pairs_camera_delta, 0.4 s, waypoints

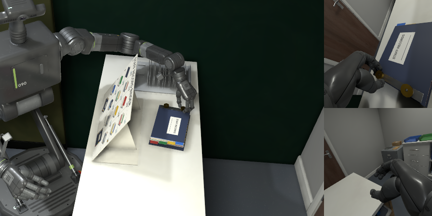R -388 265 1407, 79 37 48, 32 43 -85, 35, tips 15 22 124, 24 72 125, 7 72 125, -10 40 66, -21 39 60. L 97 -2 1966, -8 72 68, -66 -55 51, 23, tips 15 -28 124, 23 -66 125, 5 -67 125, -10 -42 57, -22 -41 52. Base. Camera 1383, 9 -73 -68

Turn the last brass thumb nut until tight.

R: position x=+0 y=+0 z=+0 rotation rx=+0.0 ry=+0.1 rz=+0.0 grip=-1 thumb thumb_x=+0 thumb_y=+0 thumb_z=+0 index index_x=+0 index_y=+0 index_z=+0 middle middle_x=+0 middle_y=+0 middle_z=+0 ring ring_x=+0 ring_y=+0 ring_z=-1 little little_x=+0 little_y=+0 little_z=+0 | L: position x=+1 y=+0 z=+0 rotation rx=+2.9 ry=-26.1 rz=-24.4 grip=+2 thumb thumb_x=+0 thumb_y=+2 thumb_z=+0 index index_x=+0 index_y=+0 index_z=+0 middle middle_x=+0 middle_y=+1 middle_z=+0 ring ring_x=+0 ring_y=+0 ring_z=+2 little little_x=+1 little_y=+1 little_z=+3 | base forward=+0 left=+0 turn_left=+0.0
